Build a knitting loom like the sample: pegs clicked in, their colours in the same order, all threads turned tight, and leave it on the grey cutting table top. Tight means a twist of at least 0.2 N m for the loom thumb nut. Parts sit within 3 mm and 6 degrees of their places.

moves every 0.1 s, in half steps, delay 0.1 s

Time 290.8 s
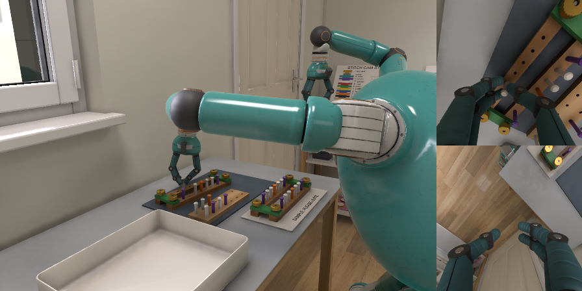C515 R587549565500600500403500475029t500476645i512523647m488523647e658514577 L470599505492600500598508483004t500505644i512481646m488487646e484532431

Lt500505499m500496500
Lt500507501m500494501
Lt500509502m500494501
hold
Lt500505501
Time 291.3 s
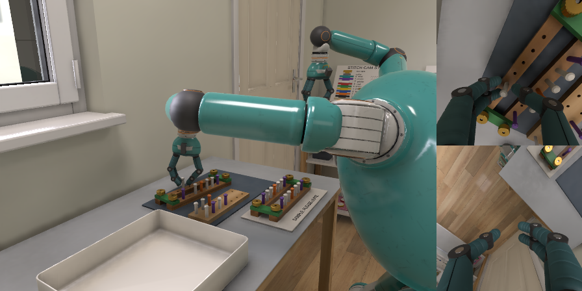C515 R587549565500600500403500475029t500476645i512523647m488523647e658514577 L470600505492600500598508483018t500515644i512479647m488480646e484532431

Lt500503501
hold
hold
L500486500499500496500t500502500i500502500m500502500
L498470500500500492500
L494460501500500490500t500501500
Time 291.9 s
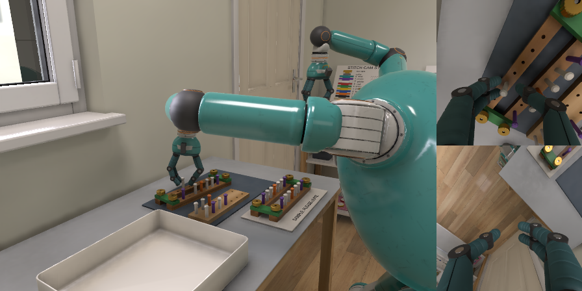C515 R587549565500600500403500475029t500476645i512523647m488523647e658514577 L470597505494600500598506483023t500519645i512480647m488480646e484531431

L486462501500500490500
L474476503
L464494503
L472506502
L486512501
